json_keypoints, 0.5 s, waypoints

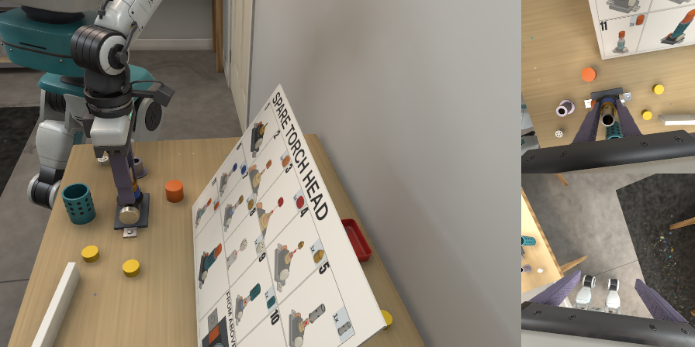R 439 -30 279, 0 0 -100, 0 -100 0, 128. L 438 458 60, 0 0 -100, 89 46 0, 37. Base. Camera 880 829 547, -75 -21 -63, -32 95 6
{"right": {"points": [438.8, -29.7, 399.1, 438.8, 44.4, 279.1, 438.8, -103.6, 279.0]}, "left": {"points": [437.8, 457.6, 180.4, 463.1, 471.1, 60.4, 412.5, 445.2, 60.3]}, "base": [0.0, 0.0, 0.000]}

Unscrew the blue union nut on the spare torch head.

{"right": {"points": [439.1, -29.7, 398.8, 439.0, 44.3, 278.8, 439.0, -103.7, 278.7]}, "left": {"points": [438.0, 458.1, 180.4, 450.3, 490.7, 60.4, 425.1, 425.6, 60.4]}, "base": [0.0, -0.1, 0.000]}
